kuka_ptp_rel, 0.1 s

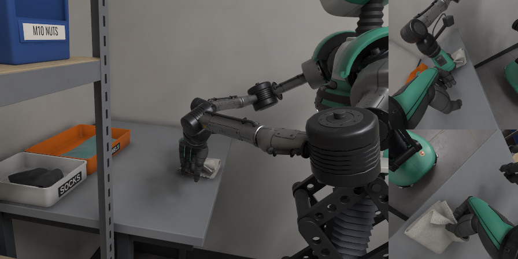R joints 60 14 -73 82 48 -93 -36, 466 -38 39, 18 -66 -73, -3 74 -67, 1, tips 18 32 126, 20 50 125, 4 47 124, -12 47 121, -28 90 109. L joints 56 64 -66 110 99 -50 -46, 432 148 101, 6 -8 -99, -22 97 -10, 41, tips 15 -19 125, 21 -75 125, 4 -75 126, -13 -75 122, -28 -77 109. Torso joints 308. Base. Camera 279 942 470, 20 -94 -29, -97 -22 5

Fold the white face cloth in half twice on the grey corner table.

R: PTP_REL {A1 0.04, A2 -0.03, A3 0.03, A4 0.06, A5 0.03, A6 -0.09, A7 0.05}
R: GRIP(0.0)
R: SET_thumb({thumb_x -0.5, thumb_y -1.4, thumb_z 1.0})
R: SET_index({index_x 0.4, index_y 2.5, index_z 0.8})
R: SET_middle({middle_x -0.2, middle_y 2.3, middle_z 0.6})
R: SET_ring({ring_x 0.0, ring_y 1.6, ring_z 0.6})
R: SET_little({little_x -0.4, little_y -2.1, little_z -0.1})
L: PTP_REL {A1 0.02, A2 -0.02, A3 -0.02, A4 0.03, A5 -0.07, A6 0.00, A7 0.08}
